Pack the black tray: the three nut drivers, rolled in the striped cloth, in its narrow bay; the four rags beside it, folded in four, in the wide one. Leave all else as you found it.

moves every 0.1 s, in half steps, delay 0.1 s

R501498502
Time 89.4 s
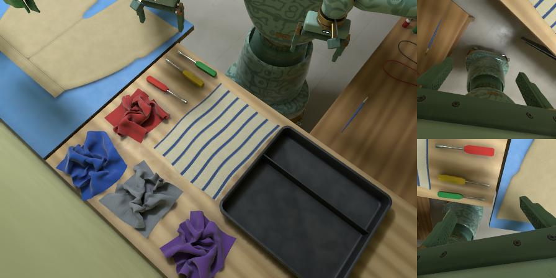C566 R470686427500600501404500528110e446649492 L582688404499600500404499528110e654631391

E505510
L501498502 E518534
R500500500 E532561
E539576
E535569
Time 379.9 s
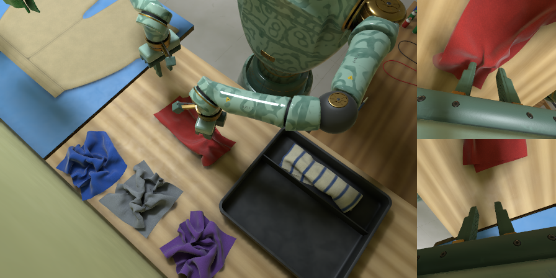C566 R471710403500600500424500435029e443652469 L507720357503600505527495596036e575652335

L484500506496464501503
L484498509497466500500
L484498509498466501500
L482500507497466503500
L484500506496466501504
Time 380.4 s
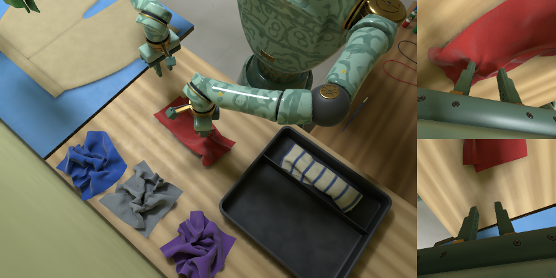C566 R471710403500600500424500435029e443652469 L502721359501600503489498599039e569649339

L484500506497464500500
L484500506497464500500
L485500507497466500500
L485502507498466501503
L485512507498464501500
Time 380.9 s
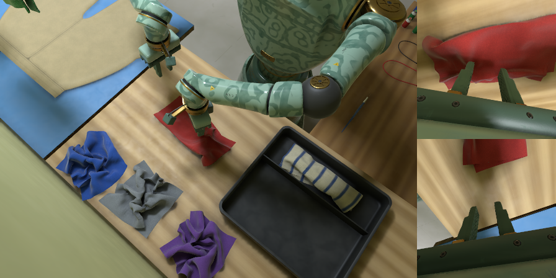C566 R471710403500600500424500435029e443652469 L498721361501600501460500591046e565647342

L485522507498464501500
L485528507498468501500
L488528505500472500500
L493522504500480500500
L497514503500488500503
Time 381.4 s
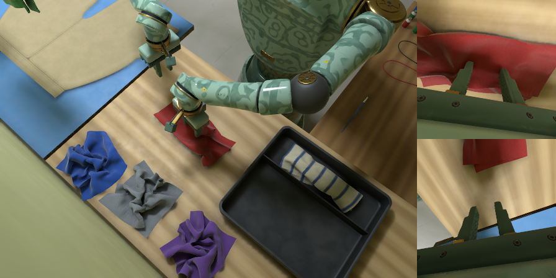C566 R471710403500600500424500435029e443652469 L494728362501600500434500575046e561649346

L498506501498494501500
hold
L501498502500500500497
hold
hold
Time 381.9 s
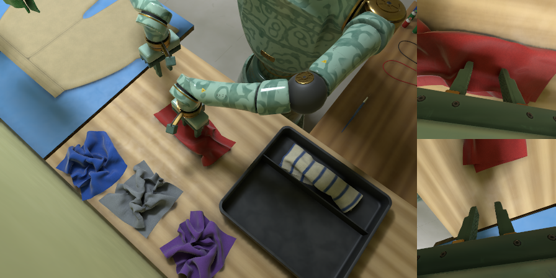C566 R471710403500600500424500435029e443652469 L493729362500600500430500572046e560650346

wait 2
L500502500
L500504500500500500503
L501506502
L501508502
L501508502500500500497
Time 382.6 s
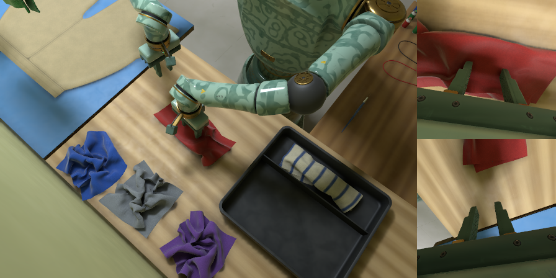C566 R471710403500600500424500435029e443652469 L493730362501600500431500572049e560651347

L501508502
L502508499500500500496
hold
L503506497499500498495
L505506496
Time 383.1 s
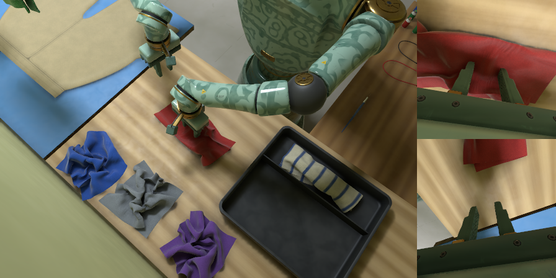C566 R471710403500600500424500435029e443652470 L493731363500600500430499572038e560652346

L505506496499500498496
L505508496
L506508498500500500496
L506506498
L505506496499500498495
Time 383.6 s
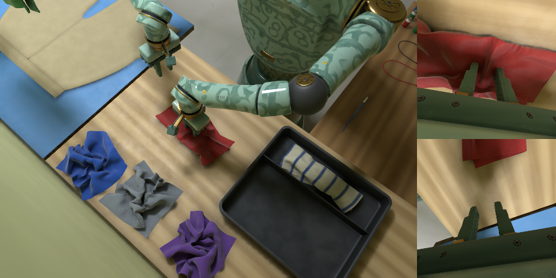C566 R471710403500600500424500435029e443652470 L494731362499600500430499572030e560651346

L505508496
L505508496500500497496
hold
L505506496499500498496
hold
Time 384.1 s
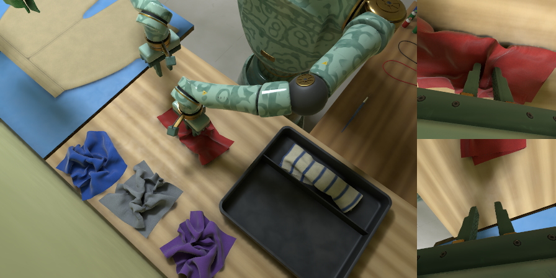C566 R471710403500600500424500435029e443652470 L494731362500600500431500572018e560652346

L505508496500500500495
L506508495
L506506495499500498496
hold
L506508498499500498497
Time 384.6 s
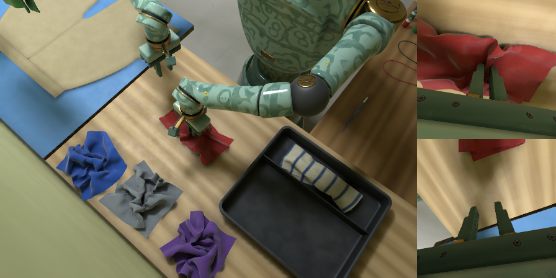C566 R471710403500600500424500435029e443652469 L494731361500600500431500572010e561651345

hold
L505508496
L505508496
hold
L505506496
L505508496
L503508497502500499495
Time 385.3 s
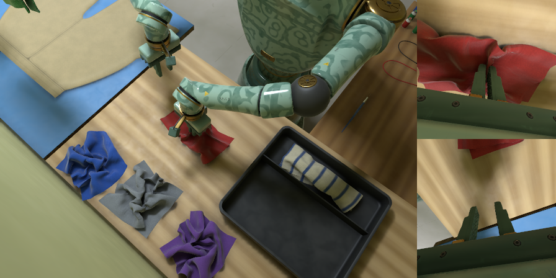C566 R471710403500600500424500435029e443652470 L495731361500600500431500572006e561651345

hold
hold
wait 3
L504492499499500498500
L504474499
L502450499
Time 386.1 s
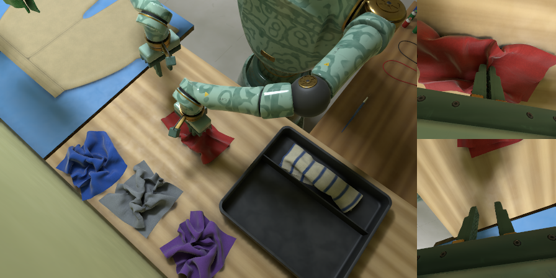C566 R471710403500600500424500435029e443652469 L495729360500600500431500572004e562650345

L500434500500498500500
L501430502
L501432502499500498500
L502432499499500498500
L503432497500496500500
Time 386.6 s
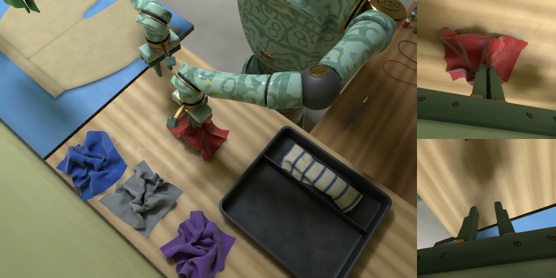C566 R471710403500600500424500435029e443652469 L495714360500600499430501572004e563641345

L508434491
L512436487500496500500
L514440486500496500500
L514446483500496500500
L512460487500496500500
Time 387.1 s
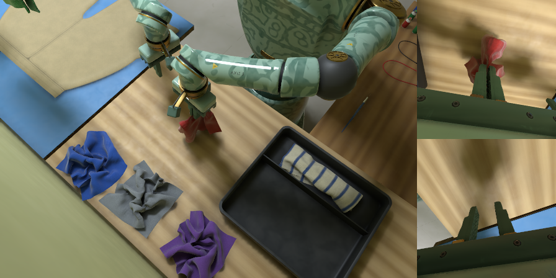C566 R471710403500600500424500435029e443652470 L498694357500600499428501569004e569629344

L509474489
L505488496
hold
hold
hold
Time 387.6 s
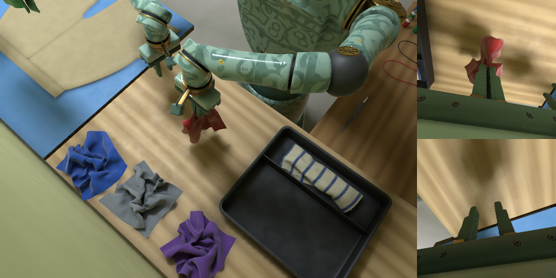C566 R471710403500600500424500435029e443652470 L499689355500600499427501568004e571627344

hold
hold
hold
hold
hold
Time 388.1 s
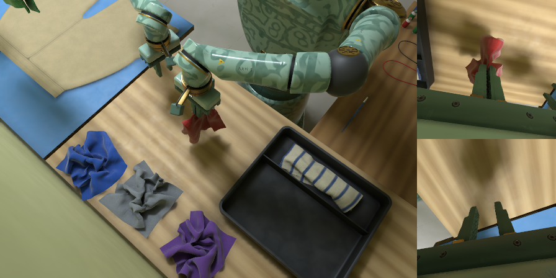C566 R471710403500600500424500435029e443652469 L499689355500600499427501568004e570627344

hold
hold
hold
hold
hold
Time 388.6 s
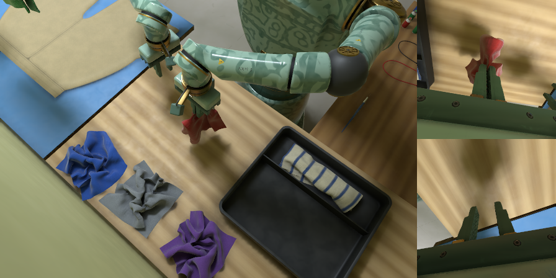C566 R471710403500600500424500435029e443652469 L499690355500600499427501568004e570627344

hold
hold
hold
hold
hold
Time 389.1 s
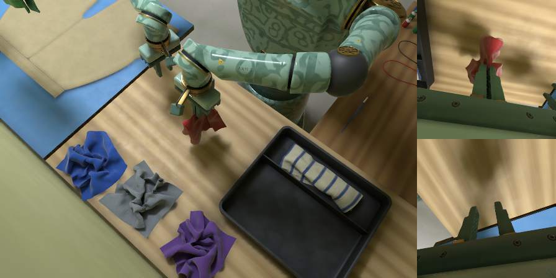C566 R471710403500600500424500435029e443652469 L499690355500600499427501568004e570627344

hold
hold
hold
hold
hold
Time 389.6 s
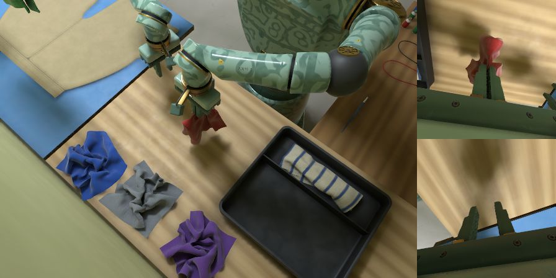C566 R471710403500600500424500435029e443652469 L499690355500600499427501568004e570627344

hold
hold
L512498490
L523496475500498500500
L536496462
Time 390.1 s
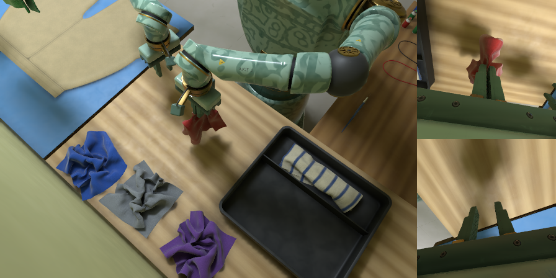C566 R471710403500600500424500435029e443652470 L501689354500600499427501568004e573627342

L544496455
L547496453502498499500
L547496453
L547496453
L548496452
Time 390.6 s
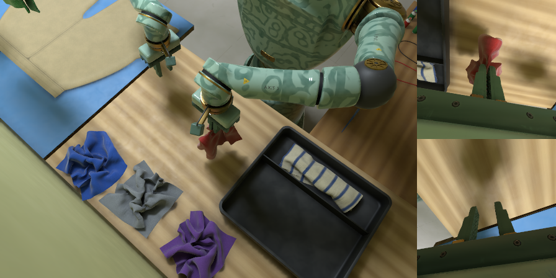C566 R471710403500600500424500435029e443652470 L512689342500600500426500567004e583627336

L548498452500498500500
L547498453
L547498453500498500500
L547496453
L548498454499498498500e542500491
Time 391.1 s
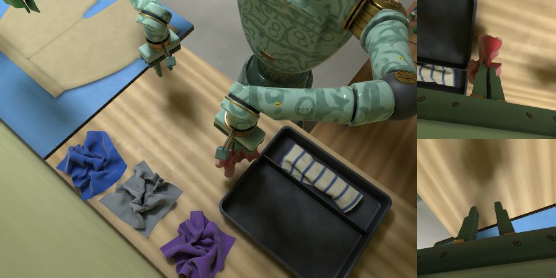C566 R471710403500600500424500435029e443652470 L526688327500600500425500566004e599629331

L548498454e542500494
L548498454500498500500
L548498454
L548500454502498499500
L549502456
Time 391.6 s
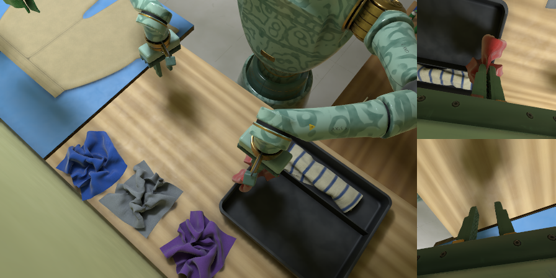C566 R471710403500600500424500435029e443652470 L539688314500600500424500565004e611631329

L548512457500498500500
L545522460
L540532464
L539540465
L539540465
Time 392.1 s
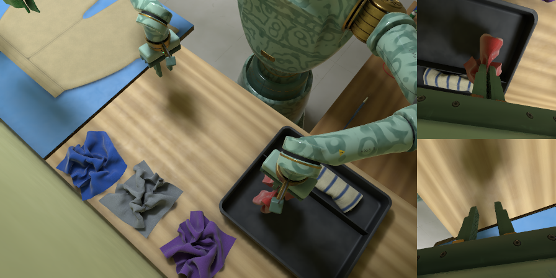C566 R471710403500600500424500435029e443652470 L551694302500600500423500564004e620637327

L541536465
L544532465503500503500
L546528464504500505500
L546526464505500506500
L547524463504500507500
